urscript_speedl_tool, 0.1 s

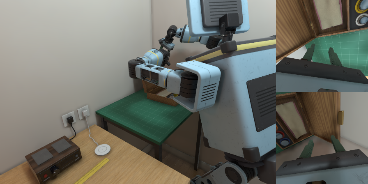R 200 208 1344, -26 86 43, -66 -49 57, 59. L 112 372 1168, -28 93 24, 30 32 -90, 46. Base. Camera 1411, -2 37 93, 100 6 0

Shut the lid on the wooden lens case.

speedl(in_tool([0.019, 0.160, -0.154, -0.68, 0.18, 0.11]), a=5) # right
rq_move(119) # right
speedl(in_tool([-0.058, -0.054, -0.053, 0.23, -0.42, 0.55]), a=5) # left
rq_move(138) # left
set_base([0.000, 0.000, 0.00])
